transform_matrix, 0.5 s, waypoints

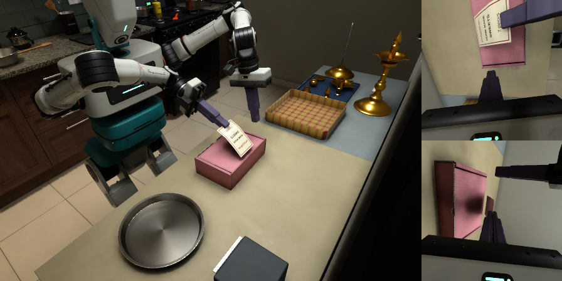R 466 104 149, 90 8 -42, 42 4 91, 0. L 507 220 134, 21 2 -98, -97 -10 -21, 0. Camera 923 -416 613, -56 56 -60, 73 68 -5
right matrix: -0.092 0.420 0.903 0.466 0.996 0.039 0.083 0.104 0.000 0.907 -0.422 0.149; gripper: 0.000
left matrix: 0.097 -0.973 0.208 0.507 -0.995 -0.096 0.016 0.220 0.005 -0.209 -0.978 0.134; gripper: 0.000

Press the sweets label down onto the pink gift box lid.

right matrix: -0.068 0.421 0.905 0.455 0.998 0.030 0.061 0.104 -0.001 0.907 -0.422 0.119
left matrix: 0.097 -0.973 0.209 0.521 -0.995 -0.096 0.015 0.172 0.005 -0.209 -0.978 0.126; gripper: 0.001
